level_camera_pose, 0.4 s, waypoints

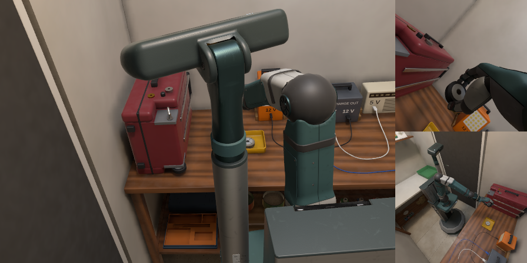R 24 657 1031, -13 86 49, -22 -51 83, 50, tips 16 14 124, 24 79 125, 6 78 125. Base. Camera 1643, -6 61 79, 99 10 0
R506664508487586549478449583050t500500500i500500500m500500500 B500500500

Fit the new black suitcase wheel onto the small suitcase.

R471649499494599510451488587035t503533492i498482497m500484495
